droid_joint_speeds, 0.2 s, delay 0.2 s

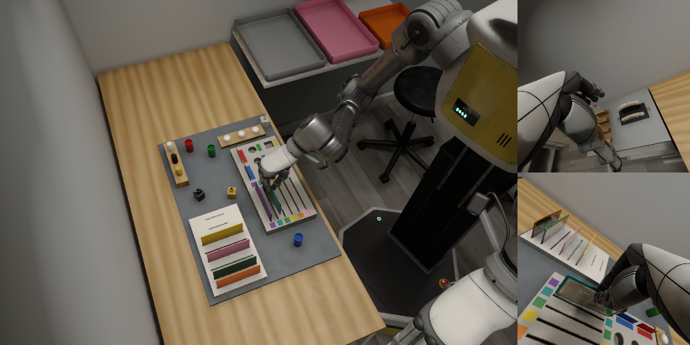R joints -3 25 -22 125 -8 -82 47, 502 -306 131, 9 -3 -100, 95 -29 9, 0, tips 17 42 134, 19 56 136, 7 48 68, -11 46 60. L joints 72 58 -36 117 66 -103 62, 648 224 557, 0 0 -100, -100 0 0, 104, tips 9 10 133, 25 -112 135, 7 -113 135, -11 -113 131. Torso joints 868. Base. Camera 920 198 1156, -34 -46 -82, -81 59 0

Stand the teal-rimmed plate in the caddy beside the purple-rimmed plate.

[-0.05, -0.08, -0.04, -0.07, -0.24, 0.05, 0.11, 1.00, 0.000, 0.000, 0.000, 0.000, 0.000, 0.000, 0.000, 0.000, 0.000, 0.000, 0.000, 0.000, 0.00, 0.00, 0.00, 0.00, 0.00, 0.00, 0.00, 0.00, 0.000, 0.000, 0.000, 0.000, 0.000, 0.000, 0.000, 0.000, 0.000, 0.000, 0.000, 0.000, 0.000, 0.000, 0.000, 0.00]
